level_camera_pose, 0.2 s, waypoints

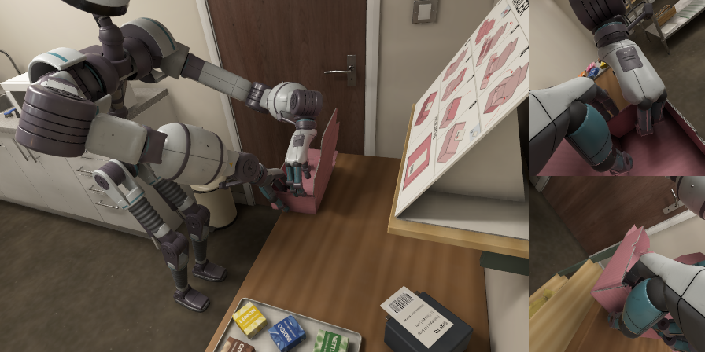R -40 710 829, 39 90 -21, 36 6 93, 14, tips 21 40 152, 28 75 153, 4 73 154. L 19 647 849, 10 99 -8, 37 4 93, 77, tips 21 -9 153, 30 -106 154, 6 -106 154. Base. Camera 1576, -9 58 81, 99 16 0
R490678457539590479536506593014t500500500i500500500m500500500 L505662462510599492537504593077t500500500i500500500m500500500 B500500500

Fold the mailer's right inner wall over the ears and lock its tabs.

R490678457539590479536506593017t500499501i502503502m502499500 L505664463510599496537500593076t501499500i501500501m500501501
